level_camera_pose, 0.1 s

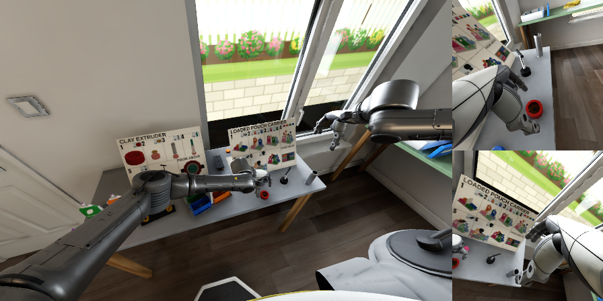R 379 370 453, -1 100 0, -3 0 100, 81, tips 11 3 134, 26 100 136, 7 101 135, -11 44 72. L 197 684 422, 23 94 -24, -73 0 -68, 51, tips 11 -4 134, 16 -96 135, 7 -47 80, -11 -44 71. Camera 744, 0 69 72, 100 0 0
R595592363499600500497500600081t500500500i500500500m500500500r500500500 L549671355523594476427500432051t500500500i500500500m500500500r500500500

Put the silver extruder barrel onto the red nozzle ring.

R594603370500600500515500599064t502510500i500490500m500489500r501500501 L547672355540588475445501416043t501494500i500504500
